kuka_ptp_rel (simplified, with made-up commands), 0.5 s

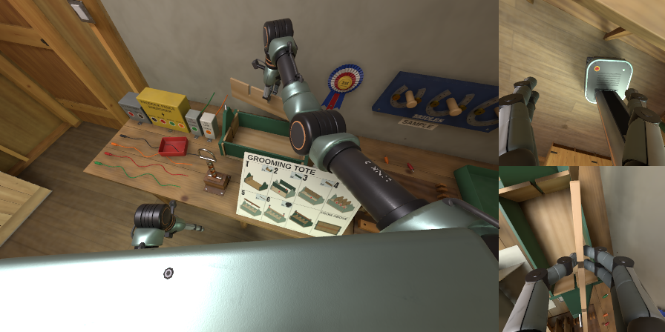R joints 65 -12 42 -9 -99 42, 713 -125 278, 16 -3 -99, 83 -54 15, 1, tips 0 -11 144, 12 7 146, -12 8 146. L joints -31 6 128 5 -96 94, 251 256 28, 0 0 -100, 0 -100 0, 126, tips 0 75 145, 12 -74 147, -12 -74 147. Torso joints 837. Base. Camera 121 -3 742, 50 -3 -87, -6 -100 0

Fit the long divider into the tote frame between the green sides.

R: PTP_REL {A1 -10.75, A2 -1.22, A3 10.67, A4 -1.40, A5 -6.03, A6 5.12}
R: GRIP(0.0)
R: SET_thumb({thumb_x 0.0, thumb_y -1.0, thumb_z 1.2})
R: SET_index({index_x 0.0, index_y -1.6, index_z -1.3})
L: PTP_REL {A1 0.10, A2 0.25, A3 -0.15, A4 0.27, A5 0.04, A6 0.14}
